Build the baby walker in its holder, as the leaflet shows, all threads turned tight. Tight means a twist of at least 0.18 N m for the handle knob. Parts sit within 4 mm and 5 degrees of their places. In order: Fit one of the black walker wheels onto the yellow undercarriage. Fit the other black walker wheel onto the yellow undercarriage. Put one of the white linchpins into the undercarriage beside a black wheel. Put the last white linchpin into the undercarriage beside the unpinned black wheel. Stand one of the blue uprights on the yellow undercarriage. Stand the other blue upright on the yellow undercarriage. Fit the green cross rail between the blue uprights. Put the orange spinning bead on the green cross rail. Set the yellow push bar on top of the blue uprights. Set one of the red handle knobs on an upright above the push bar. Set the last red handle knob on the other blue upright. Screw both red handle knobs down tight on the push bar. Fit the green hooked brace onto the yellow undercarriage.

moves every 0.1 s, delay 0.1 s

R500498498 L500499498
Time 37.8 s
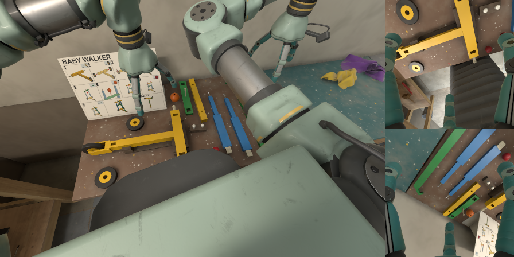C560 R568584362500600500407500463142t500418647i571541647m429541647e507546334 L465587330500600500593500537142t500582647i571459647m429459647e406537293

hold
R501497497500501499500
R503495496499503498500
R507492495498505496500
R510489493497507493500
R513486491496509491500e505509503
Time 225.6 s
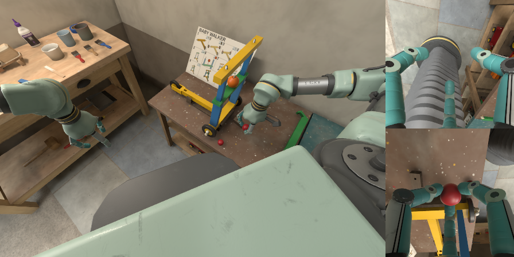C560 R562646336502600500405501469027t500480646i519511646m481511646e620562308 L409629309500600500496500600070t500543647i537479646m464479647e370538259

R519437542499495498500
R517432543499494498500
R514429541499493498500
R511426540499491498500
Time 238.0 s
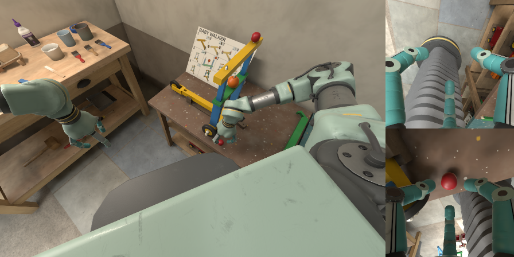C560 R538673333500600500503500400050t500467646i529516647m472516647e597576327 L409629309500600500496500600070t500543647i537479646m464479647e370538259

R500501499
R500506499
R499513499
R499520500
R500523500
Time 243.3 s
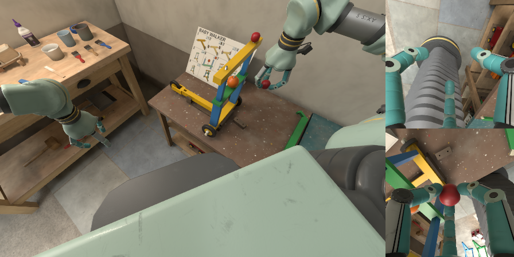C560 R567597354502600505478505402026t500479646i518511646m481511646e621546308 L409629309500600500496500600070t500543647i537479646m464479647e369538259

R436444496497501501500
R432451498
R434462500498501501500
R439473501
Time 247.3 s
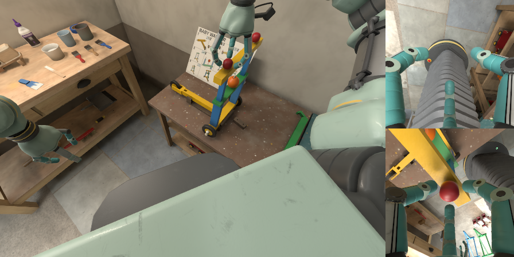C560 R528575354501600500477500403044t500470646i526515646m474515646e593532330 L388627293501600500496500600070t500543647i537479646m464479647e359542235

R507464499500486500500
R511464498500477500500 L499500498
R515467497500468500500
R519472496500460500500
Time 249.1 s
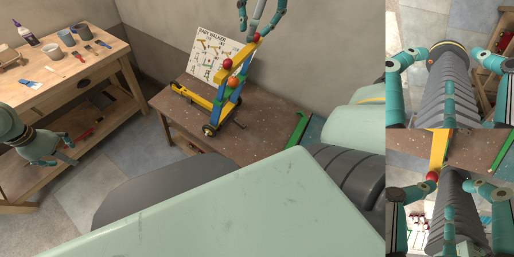C560 R539554353500600500560500420045t500469646i526515646m473515646e599517321 L386629292500600500496500600070t500543647i537479646m464479647e358544232

B508494459
B510492448
B511491439
B512489431
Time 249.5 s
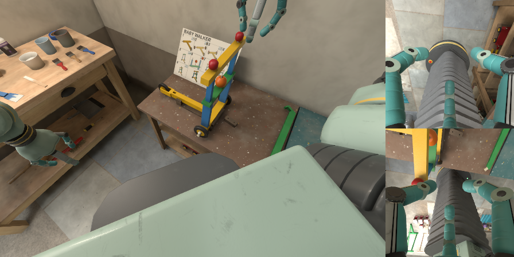C560 R539554353500600500560500420045t500469646i526515646m473515646e599517321 L386629292500600500496500600070t500543647i537479646m464479647e359544233

B514488424
B515487418
B515487415
B515487414
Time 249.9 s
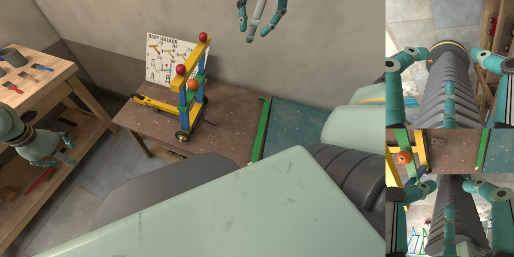C560 R539554353500600500560500420045t500469646i526515646m473515646e599517320 L386629291500600500496500600070t500543647i537479646m464479647e359544232

B515487415
B514487417
B513488422
B513489428
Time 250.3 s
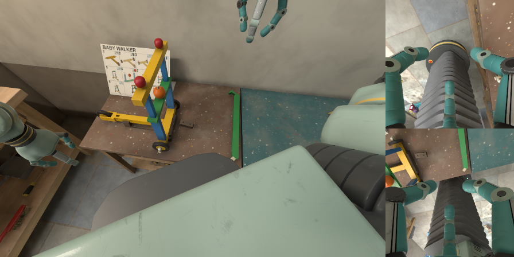C560 R539554352500600500560500420045t500469646i526515646m473515646e599517320 L386629291500600500496500600070t500543647i537479646m464479647e359544231

B512491437
B510492446
B507494457
B506495468
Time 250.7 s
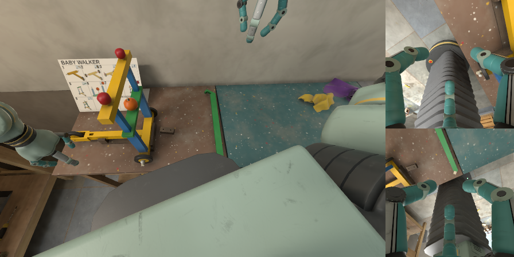C560 R539554352500600500560500420045t500469646i526515646m473515646e598517320 L386629291500600500496500600070t500543647i537479646m464479647e358544231

B504497480
hold
hold
hold
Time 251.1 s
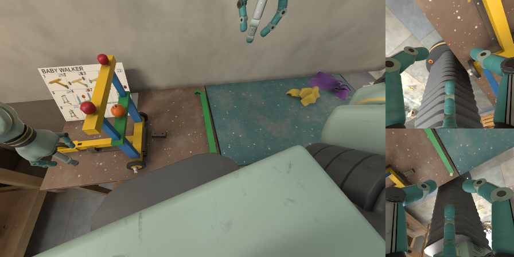C560 R539554352500600500560500420045t500469646i526515646m473515646e598517320 L386629291500600500496500600070t500543647i537479646m464479647e358544231

hold
hold
hold
R501499500
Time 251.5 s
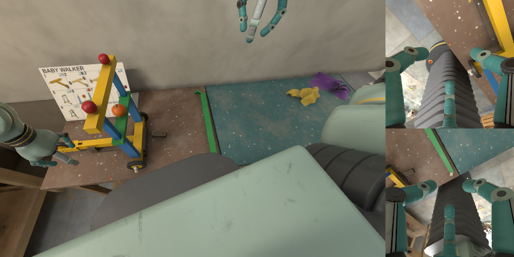C560 R539554353500600500560500420045t500469646i526515646m473515646e599517321 L386629292500600500496500600070t500543647i537479646m464479647e358544232

hold
hold
hold
R500505498500498500500
R500513498500495500500
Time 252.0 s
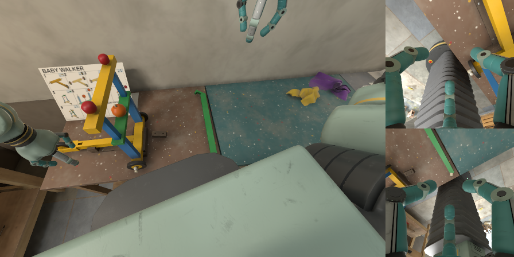C560 R539554353500600500560500420045t500469646i526515646m473515646e598517320 L386629291500600500496500600070t500543647i537479646m464479647e358544232

R501527499500491500500
R501540499500487500500
R501555499500482500500
R501567498500477500500
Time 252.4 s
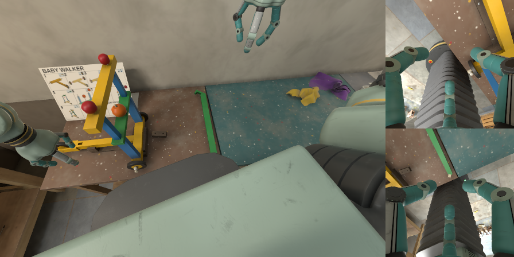C560 R539563353500600500568500426045t500469646i526515646m473515646e600521321 L386629292500600500496500600070t500543647i537479646m464479647e358544232

R501575498500474501500
R501579497500473501500
R501581497500473501500
R500581497500472500500
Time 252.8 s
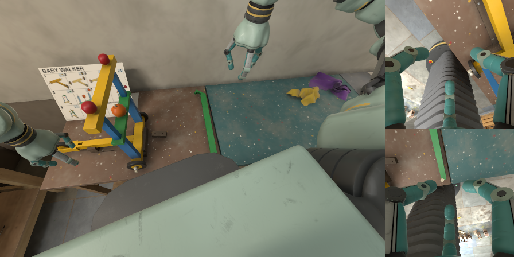C560 R539587353500600500585500448046t500469646i526515646m473515646e603532323 L386629291500600500496500600070t500543647i537479646m464479647e358544232

R500580498500472500500
R500577498500473500500
R501569498500476501500
R501559498501480501500
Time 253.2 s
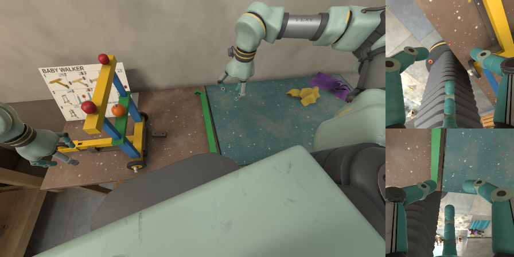C560 R539613352501600499597499476046t500469646i526516646m473515646e604544325 L386629291500600500496500600070t500543647i537479646m464479647e358544232

R501544498501485501500
R501531498501490501500
R500517498500494500500
hold
